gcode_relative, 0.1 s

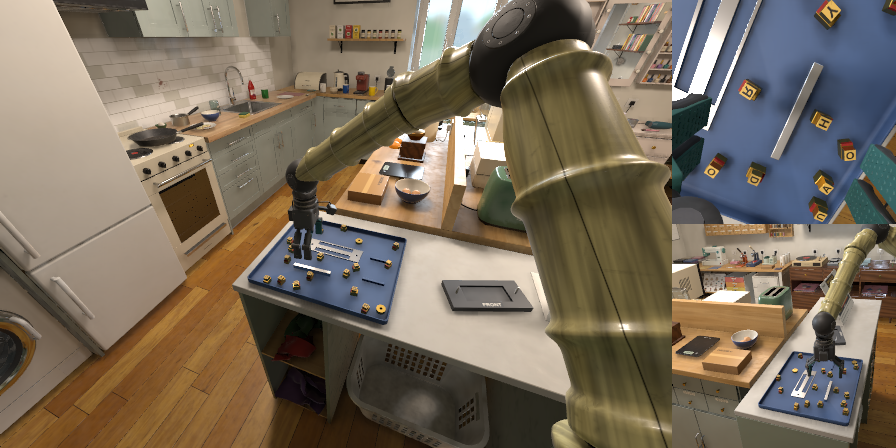R 750 78 984, -1 -1 -100, -98 20 0, 112. Base. Camera 138 0 1506, 81 0 -59, -1 -100 0

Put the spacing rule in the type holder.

G91 G1 X-2.4 Y6.4 Z-4.5 A0.3 B0.5 C-1.1 S111.9
